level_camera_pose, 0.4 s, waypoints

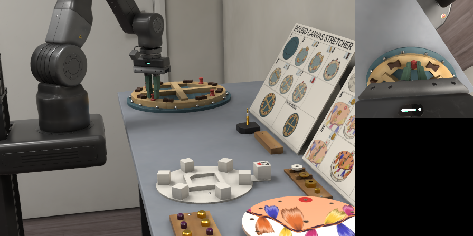R -97 440 1852, 0 100 0, -89 0 46, 14. Base. Camera 488, -1 27 96, 100 5 0
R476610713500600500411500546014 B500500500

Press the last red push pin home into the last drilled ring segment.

R476610713500600500411500546029
